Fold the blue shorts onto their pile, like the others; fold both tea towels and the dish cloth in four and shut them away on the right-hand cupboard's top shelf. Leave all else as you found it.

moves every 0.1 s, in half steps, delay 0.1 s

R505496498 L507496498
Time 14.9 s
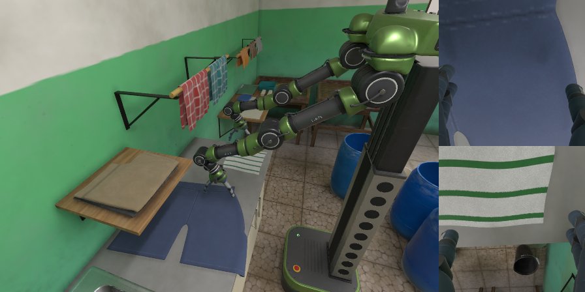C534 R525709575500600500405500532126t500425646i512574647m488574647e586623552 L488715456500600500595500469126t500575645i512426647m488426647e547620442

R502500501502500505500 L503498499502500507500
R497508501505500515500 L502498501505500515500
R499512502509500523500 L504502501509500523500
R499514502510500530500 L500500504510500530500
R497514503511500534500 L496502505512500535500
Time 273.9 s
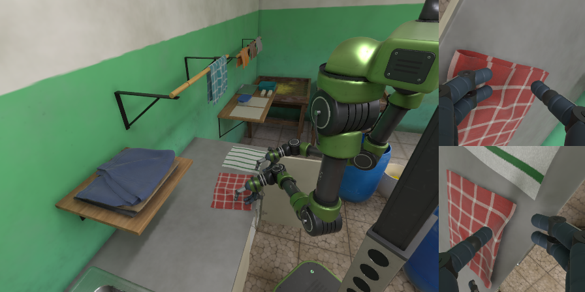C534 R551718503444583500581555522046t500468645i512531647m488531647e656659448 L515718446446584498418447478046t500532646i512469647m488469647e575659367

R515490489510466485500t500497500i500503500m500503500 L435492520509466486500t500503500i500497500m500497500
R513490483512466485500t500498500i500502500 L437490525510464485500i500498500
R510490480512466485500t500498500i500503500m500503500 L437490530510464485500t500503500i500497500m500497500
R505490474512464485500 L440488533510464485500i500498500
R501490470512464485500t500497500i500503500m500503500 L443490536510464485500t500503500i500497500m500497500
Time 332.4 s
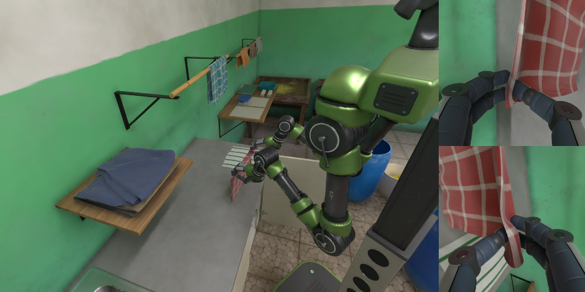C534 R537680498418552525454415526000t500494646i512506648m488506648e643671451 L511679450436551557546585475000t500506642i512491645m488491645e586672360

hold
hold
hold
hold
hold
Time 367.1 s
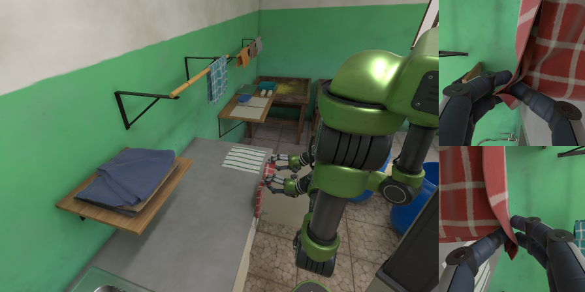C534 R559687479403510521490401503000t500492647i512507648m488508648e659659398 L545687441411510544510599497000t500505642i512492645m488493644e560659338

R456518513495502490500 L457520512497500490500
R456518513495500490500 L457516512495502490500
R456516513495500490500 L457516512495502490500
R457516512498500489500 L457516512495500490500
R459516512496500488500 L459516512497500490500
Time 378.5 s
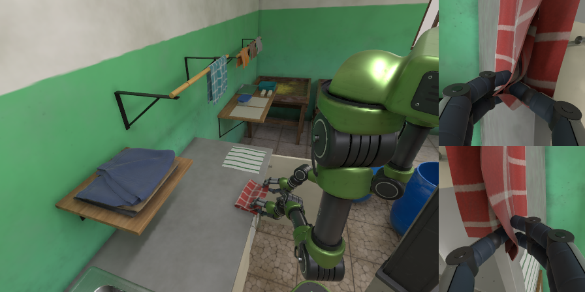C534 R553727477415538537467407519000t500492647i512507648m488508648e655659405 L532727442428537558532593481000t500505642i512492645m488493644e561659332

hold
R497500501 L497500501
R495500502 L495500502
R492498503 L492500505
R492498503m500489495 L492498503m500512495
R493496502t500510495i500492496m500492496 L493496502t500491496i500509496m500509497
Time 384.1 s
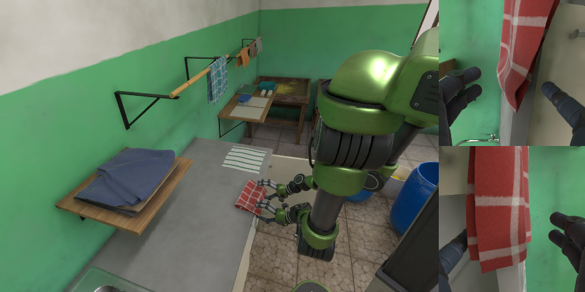C534 R547735478403509522491400502087t500448646i512552647m488552647e645659416 L538732439411509545508600496072t500545646i512456647m488456647e564659348

R513484494t500504500i500496500m500496500 L496492500t500495500i500504500m500504500
R520486493t500505500i500496500m500496500 L499490497t500497500i500503500m500503500
R523486490t500501500i500496500m500497500 L501490498t500495500i500504500m500504500
R523484491t500506500m500496500 L501490498t500488498i500510499m500510499
R520484493t500503500i500498500m500497500 L501492498t500497500i500503500m500503500
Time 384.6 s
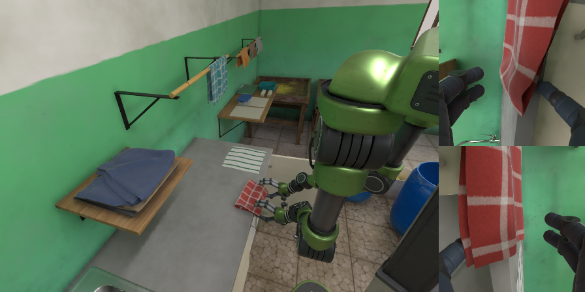C534 R549732477403510522491400502074t500455646i512547647m488546647e648659412 L537731439411509545508600496066t500542646i512459647m488459647e563659347

R518484492t500505500i500492500m500492500 L501492498t500489498i500509499m500509499
R515486493t500505500i500490500m500495500 L501492498t500502500i500500501m500499500
R515488493t500509500i500488500m500492500 L501492498t500499500i500503500m500502500
R510490495t500505500i500495500 L501492498
Rt500505500i500495500m500495500 Lt500500501
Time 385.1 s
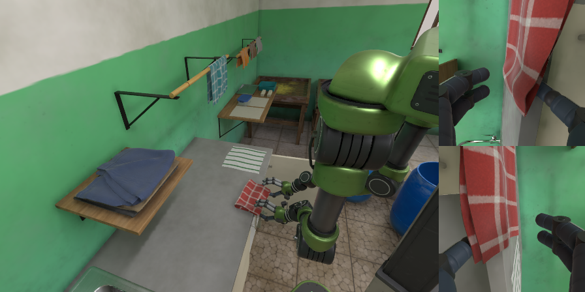C534 R553729476403510522491400502055t500464646i512535647m488537647e652660408 L537729439411509545508600496052t500535645i512466647m488466646e563659346

R503498497t500504500i500496500m500495500 L501496498
Rt500505499i500496499m500496499
Rt500513497i500490498m500491498
Rt500501500i500499500m500498500
hold
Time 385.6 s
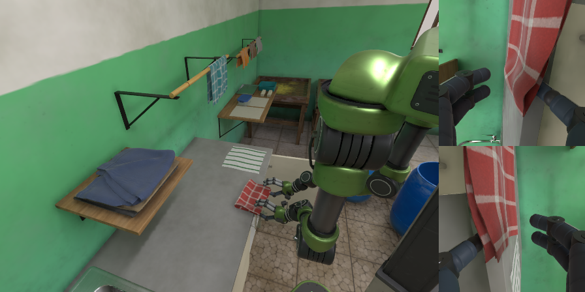C534 R554729476403509522491400502038t500473644i512527646m488529646e652660407 L537729439411509545508600496051t500534646i512467646m488467646e563659346

Rt500494501
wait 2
Ri500501500
hold
Rt500502500i500498500m500498500 L501500498t500497499i500502500m500501500
R501502498t500509498i500492498m500493498 L501502498t500489498i500507499m500507499
R501504498t500505500i500495500m500495500 L503504499t500495500i500505500m500505500
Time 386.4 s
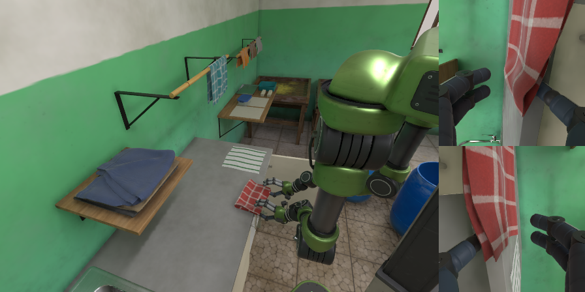C534 R554729476403509522491400502043t500469645i512529647m488529647e652660407 L537729439411509545508600496049t500533645i512467646m488467646e563659346

R501504498t500503500i500497500m500497500 L503506499i500504500m500504500
R501504498t500507499i500494499m500494499 L503506499t500498501i500504501m500504501
R501504498t500501500i500499500m500499500 L501506498t500499500i500500501m500500501
R503506499t500507499i500494499m500494499 L501506496t500492498i500505499m500505499
Rt500500501i500499501m500499501 L501506496t500497500i500503500m500503500
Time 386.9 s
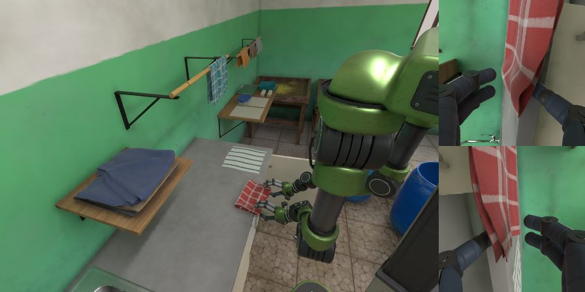C534 R554730476403509522491400502028t500477644i512522646m488523646e652660408 L537730439411509545508600496037t500527645i512473647m488473647e563659347

R503506499t500503501i500497501m500497501 L501506496t500496501i500505500m500505500
R501504498t500502501i500497501m500497501 L501504498t500497501i500504500m500504500
R501506498t500504500i500495500m500496500 L501504498t500496500i500505500m500505500
R501504498t500502500i500498500m500498500 L501506498t500495500i500505500m500505500
R501504498t500507498i500494498m500495498 L501506498t500495500i500505500m500505500
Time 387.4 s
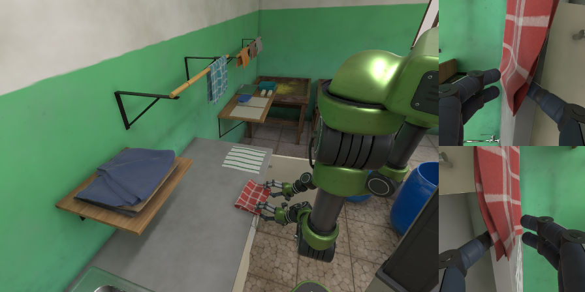C534 R554731476403509522491400502021t500480645i512519647m488519647e651660408 L537731439411509545508600496026t500521646i512479646m488478646e563659347

R501504498t500502500i500497500m500497500 L501506498t500495500i500505500m500505500
R501504498t500504500i500495500m500496500 L501506498t500495500i500505500m500505500
R501506498t500502501m500497501 L501506498t500495500i500505500m500505500
R501506498t500503501i500496501m500496501 L501506498t500495500i500505500m500505500
Rt500504500i500495500m500496500 L503506499t500495500i500505500m500505500
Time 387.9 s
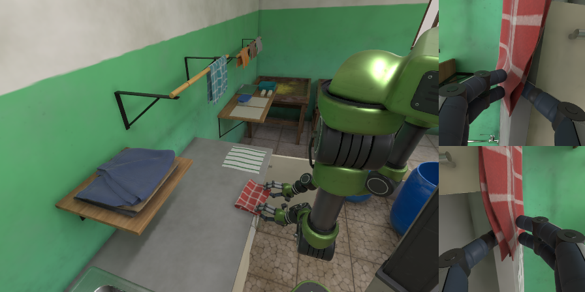C534 R554733476403509522491400502011t500486645i512513646m488514646e651659409 L537733439411509545508600496010t500513646i512486647m488486647e564659348

R501504498t500504500i500495500m500495500 Lt500495500i500505500m500505500
Rt500505500i500494500m500494500 Lt500495500i500505500m500505500
Rt500504500i500495500 Lt500495500i500505500m500505500
Rt500505500i500494500m500494500 Lt500494499i500507499m500506499
Rt500504499i500492499m500493499 Lt500498499i500508499m500507499
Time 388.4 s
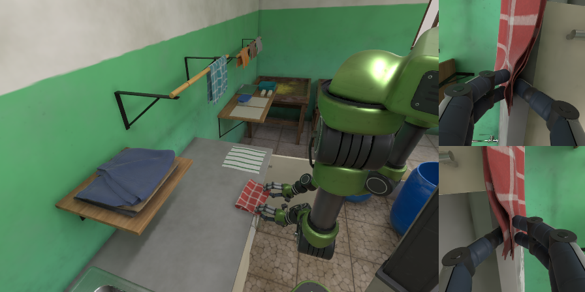C534 R554733476403509522491400502003t500489646i512508648m488509648e650659410 L538734439411509545508600496003t500509647i512490648m488489648e564659349

Rt500502499m500492499 L499500497i500504499m500508499
Rt500505498i500494498m500495498 Lt500490496i500509496m500508497
Rt500515493i500488494m500489494 Lt500480491i500515493m500514493
R501498498t500524488i500482490m500483491 Lt500473485i500521489m500519489
Rt500528485i500478488m500479489 Lt500474485m500521489
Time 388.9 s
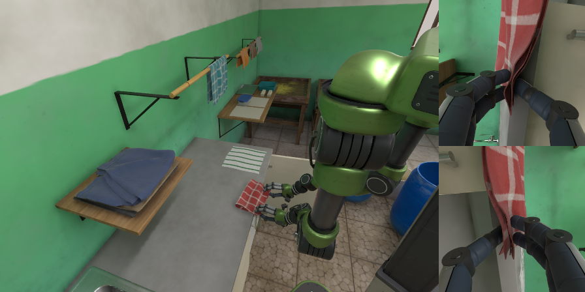C534 R554733476403509522491400502001t500488647i512506648m488507648e650659410 L538734439411508545508600496001t500509647i512490648m488491648e564659349

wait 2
R501490498 L499494497
R501482498 L499484497
R499472497500502500500 L499474497500502500500m500520490
R498466499 L499468497
R499462497 L499462497
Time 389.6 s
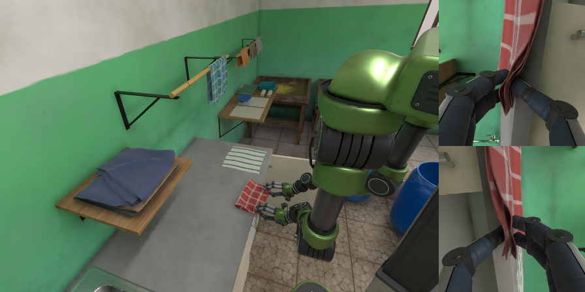C534 R554732476403510522491400502001t500489646i512506648m488507647e652660408 L538732439411509545508600496000t500507646i512490648m488492647e563659347

R501460498501502503500 L501458498501502498500
R501454498501504503500 L501454498501504498500
R501452498500504500500 L501452498
R501448498500506500500 L498448499502504501500
R501446498500506500500 L499446497500506500500
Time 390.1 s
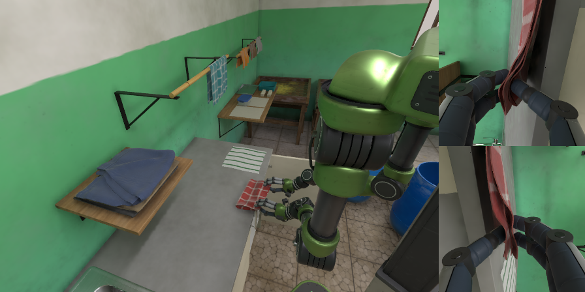C534 R554722476403509524491400502001t500489646i512506648m488507647e655659404 L537723439412509547509600496000t500507646i512490648m488492647e561659341

R503444497500506500500 L498442499500506500500
R503440497500506500500 L501440498500508500500
R508440495498508499500 L503440499500508500500
R515440493498510499500 L507440498500510500500
R527442491498514499500 L514442497500512500500
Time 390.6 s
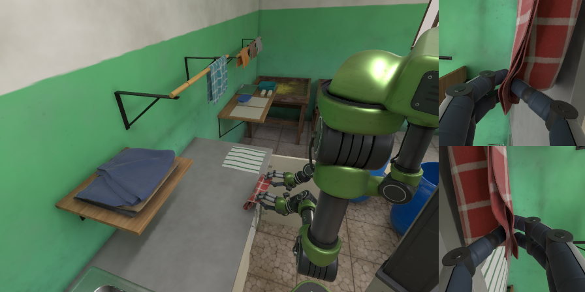C534 R555710476405510529491400503001t500489646i512506648m488507647e660659399 L537710439415510551509599495000t500507646i512490648m488492647e559659333

R534446489500516500500 L520446497501514498500
R544452487500516500500 L527452495501516498500
R549458484500518500500 L532458495501518498500
R553464484500518500500 L534464494500518500500
R556470483500518500500 L536470495500518500500
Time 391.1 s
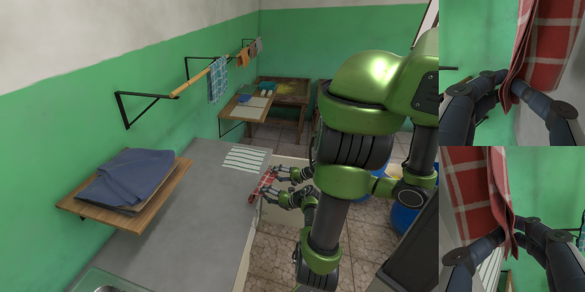C534 R562699474409511539490401506001t500489646i512506648m488507647e668657390 L542699439421511560510599494000t500507646i512490648m488492647e556658327

R558474483500518500500 L538474495500518500500
R558478482500518500500 L540480496500518500500
R558482482500518500500 L539482498500518500500
R558486482500518500500 L539486498500518500500
R558488482500518500500 L537488497500518500500
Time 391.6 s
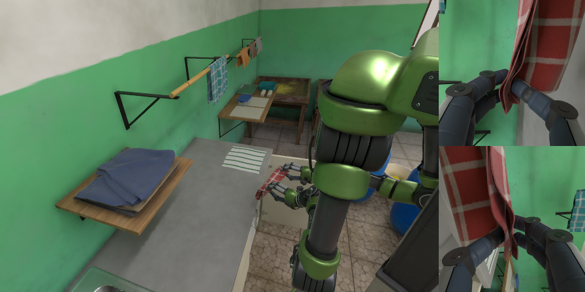C534 R575693470415512551490401507001t500489646i512506648m488507647e677652380 L550694438430512570509599493000t500507646i512490648m488492647e553657323

R556490481500518500500 L537490497500518500500
R554492482500518500500 L537492497500516500500
R552494481500516500500 L535494498500516500500
R551494483500516500500 L535494498500516500500
R549496482500516500500 L532494499500516500500
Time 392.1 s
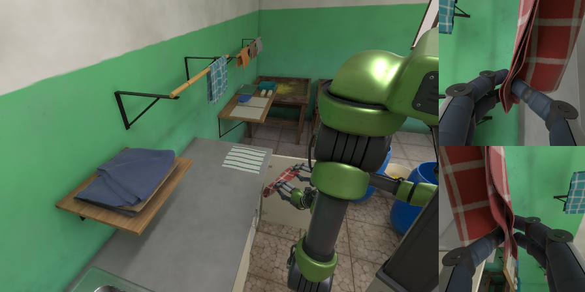C534 R587691467422512562491401509001t500489646i512506648m488507647e684646371 L559692438440512579508599491000t500507646i512490648m488492647e550656321

R544496485502514501500 L530496499500516500500
R540496485502514501500 L528496500500514500500
R537496486500512500500 L526496499500512500500
R535496488500512500500 L523496500500510500500
R530496490500510500500 L522498500500510500500
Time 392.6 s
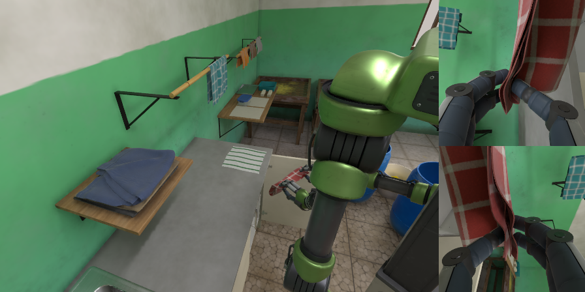C534 R597691463430512570492401509001t500489646i512506648m488507647e691641365 L566691438449512585507599490000t500507646i512490648m488492647e547655320

R525498490500508500500 L519498501500510500500
R515498495500506500500
L504498500
hold
hold
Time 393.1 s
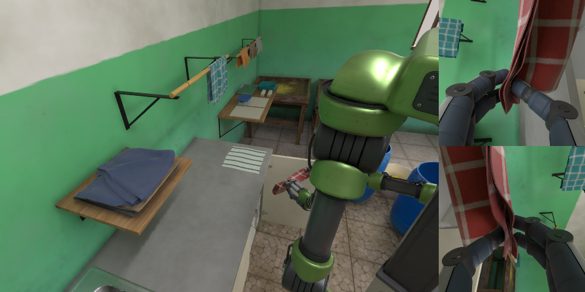C534 R602690462434512574493401510001t500489646i512506648m488507647e694638364 L569690439454512588507599490000t500507646i512490648m488492647e546655320

R500500500
hold
hold
hold
R500502500 L500502500
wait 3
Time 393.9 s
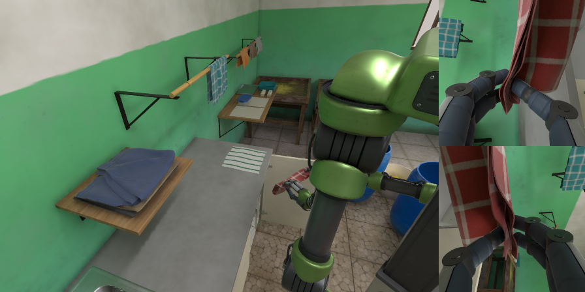C534 R602690462434512574493401510001t500489646i512506648m488507647e694638364 L569690439454512588507599490000t500507646i512490648m488492647e546655320

hold
B501496503
B503488510
B505479517
L504500506 B507471523
B509464529
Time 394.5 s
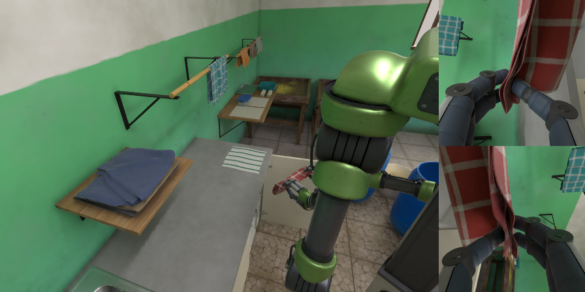C534 R602690464432512572492401509001t500489646i512506648m488507647e697638369 L569690440451512587507599491000t500507646i512490648m488492647e551655322

B512457536
B514451541
B515446545
B516442548
B517439551
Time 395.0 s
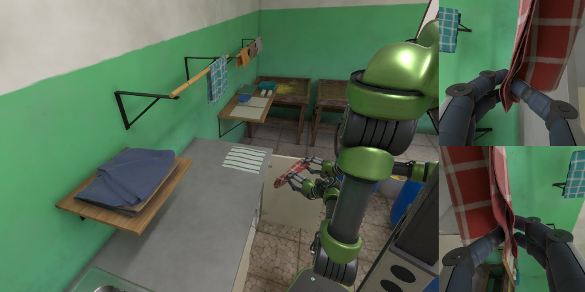C534 R603690481422512562491401508001t500489646i512506648m488507647e710638400 L574690453440512579508599491000t500507646i512490648m488492647e572655332

B518436553
B518435554
B519435553
B518437552
B517439551
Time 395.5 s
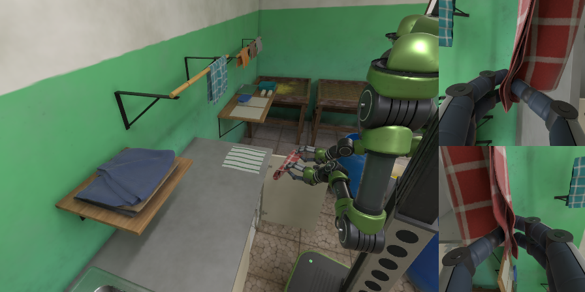C534 R601690505412512545490401507001t500489646i512506648m488507647e721638446 L578690471425512566510599493000t500507646i512490648m488492647e599655352

B516442549
B515446545
B513452540
B511458534
B509465529
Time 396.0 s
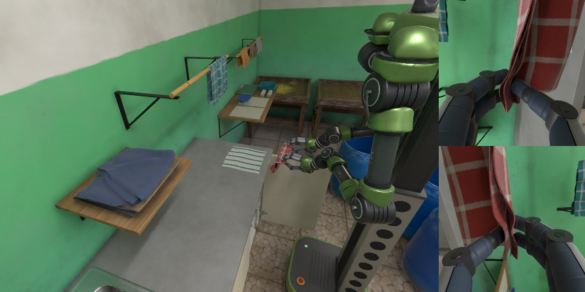C534 R594691525405512529489401505001t500489646i512506648m488507647e723638487 L578691488415512551511599495000t500507646i512490648m488492647e619655374

B507473523
B505481516
B503489509
hold
hold
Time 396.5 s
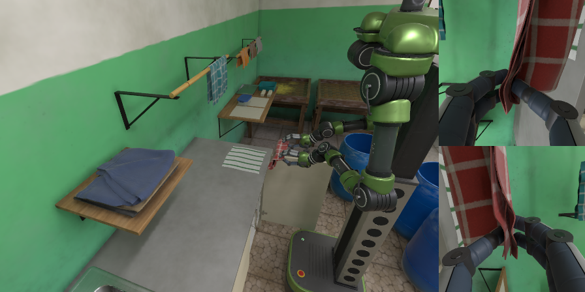C534 R590691534403512522488401504001t500489646i512506648m488507647e722638506 L577691495411512545511599496000t500507646i512490648m488492647e627655385

hold
hold
R501500503
hold
hold
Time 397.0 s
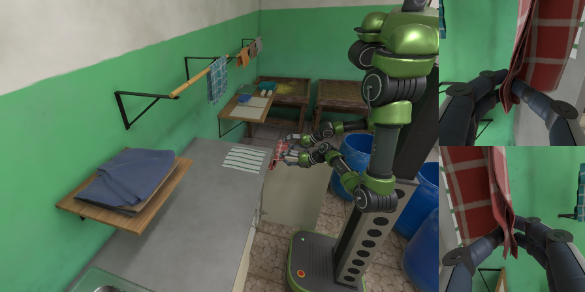C534 R590690532403512522488401504001t500489646i512506648m488507647e722638506 L577690494411512545511599496000t500507646i512490648m488492647e627655385

hold
hold
hold
R501502498 L501502498
R500508500e500508500 L500508500e500508500
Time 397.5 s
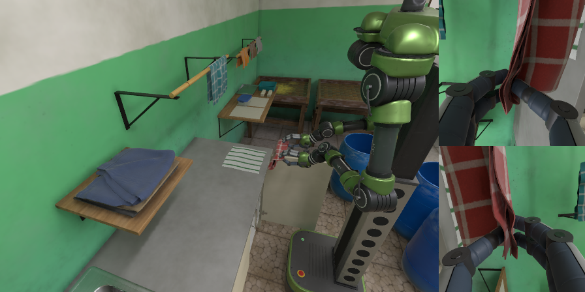C534 R590690533403512522488401504001t500489646i512506648m488507647e722638506 L577690495411512545511599496000t500507646i512490648m488492647e627655385

R500516500e500516500 L500516500e500516500
R500524500e500526500 L500524500e500526500
R500530500e500532500 L500530500e500532500
R500538500e500540500 L500538500e500540500
R500546500e500546500 L500546500e500546500
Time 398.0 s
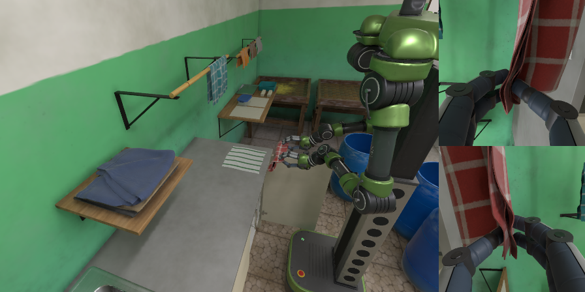C534 R590694533403512522488401504001t500489646i512506648m488507647e722642506 L577694495411512545511599496000t500507646i512490648m488492647e627659385

R500554500e498550499 L500554500e500550500
R500560500e498552499 L500560500e500550500
R500558500e498552499 L500558500e500550500
R500556500e498552499 L500556500e500550500
R500550500e500550500 L500550500e500550500
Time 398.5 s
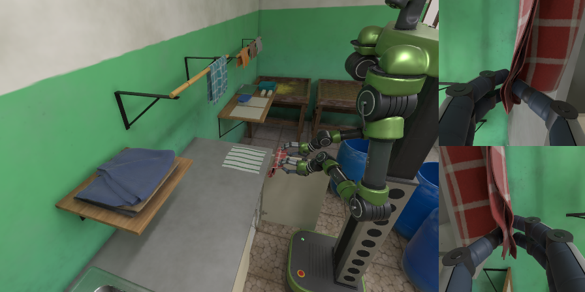C534 R590706533403512522488401504001t500489646i512506648m488507647e721652506 L577706495411512545511599496000t500507646i512490648m488492647e627669385

R500548500e500550500 L501548498e500550500
R500548500e500550500 L501548498e501550498
R501550498e500550500 L501550498e500550500
R500550500e500550500 L500550500e500550500
R500550500e500550500 L500550500e500550500
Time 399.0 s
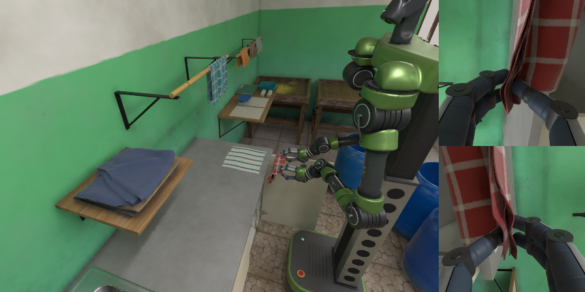C534 R590717533403512522488401504001t500489646i512506648m488507647e721663506 L577717494411512545511599496000t500507646i512490648m488492647e627680385

R500548500e500550500 L500548500e500550500
R500548500e502550501 L500548500e500550500
R500550500e500550500 L500550500e500550500
R500552500e500550500 L500552500e500550500
R500550500e500550500 L500550500e500550500
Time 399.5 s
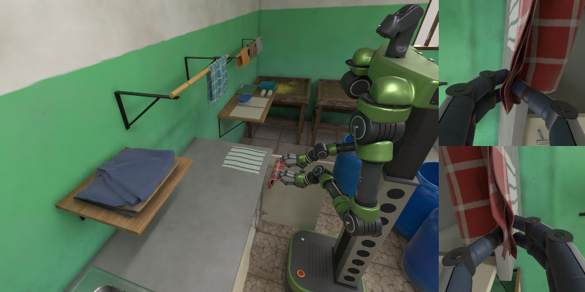C534 R590727533403512522488401504001t500489646i512506648m488507647e721674506 L577727495411512545511599496000t500507646i512490648m488492647e627691385

R500548500e500550500 L500548500e500550500
R500548500e502550501 L500548500e500550500
R500548500e502550501 L501548498e501550498
R501548498e502550501 L501548498e501550498
R500548500e500550500 L501548498e500550500
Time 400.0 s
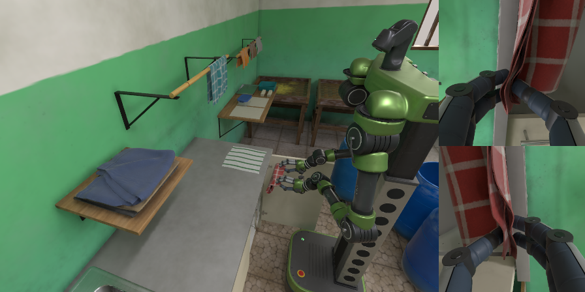C534 R590739533403512522488401504001t500489646i512506648m488507647e721685506 L577739495411512545511599496000t500507646i512490648m488492647e627702385

R500550500e501550498 L500550500e500550500
R500552500e500550500 L500552500e500550500
R500552500e500550500 L500552500e500550500
R500550500e500550500 L500550500e500550500
R500548500e501550498 L500548500e500550500
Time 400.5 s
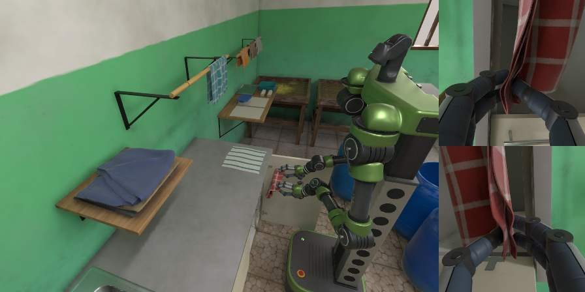C534 R590749533403512522488401504001t500489646i512506648m488507647e721696506 L577749495411512545511599496000t500507646i512490648m488492647e627713385

R500550500e500550500 L500550500e500550500
R500548500e500550500 L500548500e500550500
R500550500e500550500 L500550500e500550500
R500550500e500550500 L500550500e500550500
R500548500e502550501 L500548500e500550500
